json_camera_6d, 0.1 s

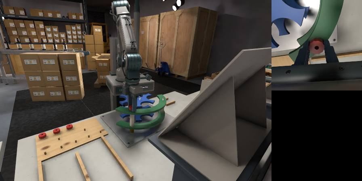R -18 83 674, -2 93 36, 53 31 -79, 30. Base. Camera 470, 2 -93 -36
{"arm": {"position": [-0.018, 0.083, 0.674], "rotation": [0.848, -0.175, 0.501, 0.530, 0.312, -0.788], "gripper": 0.030}, "base": [0.000, 0.000, 0.000]}

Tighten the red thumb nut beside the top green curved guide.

{"arm": {"position": [-0.018, 0.083, 0.674], "rotation": [1.000, 0.017, 0.007, 0.001, 0.357, -0.934], "gripper": 0.000}, "base": [0.000, 0.000, 0.000]}
